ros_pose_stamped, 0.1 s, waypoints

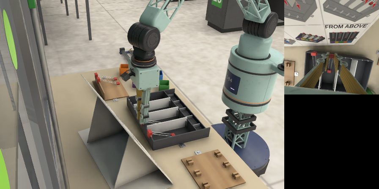R 829 318 79, 0 0 -100, 0 -100 0, 21. Camera 1158 1164 754, -30 -79 -53, -94 35 1
pose: {position: {x: 0.8290, y: 0.3184, z: 0.0788}, orientation: {x: 1.000, y: -0.001, z: -0.001, w: 0.000}}
gripper: {position: 0.0206}

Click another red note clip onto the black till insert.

pose: {position: {x: 0.8290, y: 0.3186, z: 0.0818}, orientation: {x: 1.000, y: 0.000, z: 0.000, w: 0.000}}
gripper: {position: 0.0000}
